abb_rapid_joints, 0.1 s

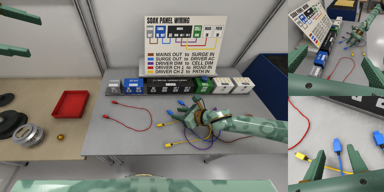R joints 51 63 -88 122 29 -33 -128, 415 -167 47, 53 52 -67, 70 -71 0, 45. L joints 47 72 -12 106 -73 90 -84, 421 287 432, 23 -89 -39, -96 -16 -22, 110. Torso joints 394. Base. Head 0 52. Camera 123 0 564, 62 0 -79, 0 -100 0
T_ROB_R: MoveAbsJ [51.4,62.8,-88.0,121.7,28.7,-33.4,-128.2], vmax, fine, tool0;
T_ROB_R: g_MoveTo 44.5;
T_ROB_L: MoveAbsJ [46.6,72.5,-12.4,105.6,-72.7,90.0,-84.0], vmax, fine, tool0;
T_ROB_L: g_MoveTo 110.0;
Set_torso [394.2];
Set_base [0.0,0.0,0.0];
Set_head [0.0,52.0];

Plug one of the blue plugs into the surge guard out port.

T_ROB_R: MoveAbsJ [51.0,62.7,-87.9,121.5,28.2,-33.3,-128.0], vmax, fine, tool0;
T_ROB_L: MoveAbsJ [46.6,72.5,-12.3,105.6,-72.6,90.0,-84.0], vmax, fine, tool0;
Set_base [0.1,0.0,0.0];
